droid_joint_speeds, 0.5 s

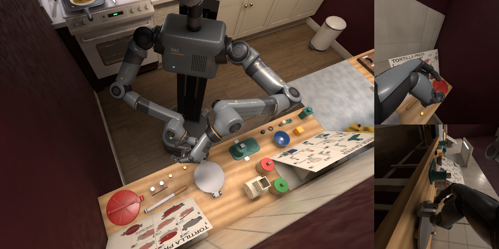R joints 37 32 -72 107 30 -21 -40, 488 155 62, 65 41 -64, -41 90 16, 12, tips 16 28 123, 25 67 124, 6 45 64, -14 42 56. L joints 52 66 -37 123 70 -50 92, 590 40 375, -1 -81 -58, -99 -5 9, 18, tips 16 -22 124, 26 -70 125, 6 -44 75, -13 -40 66. Torso joints 726. Base. Camera 822 96 1070, -45 -5 -89, -19 98 4

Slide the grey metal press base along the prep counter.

[-0.30, -0.02, 0.08, 0.18, -0.34, -0.17, 0.09, 1.00, 0.000, 0.000, 0.000, 0.000, 0.000, 0.000, 0.000, 0.000, 0.000, 0.000, 0.000, 0.000, 0.00, 0.00, 0.00, 0.00, 0.00, 0.00, 0.00, 0.82, 0.000, 0.000, 0.000, 0.000, 0.000, 0.000, 0.000, 0.000, 0.000, 0.000, 0.000, 0.000, 0.000, 0.000, 0.000, 0.000]
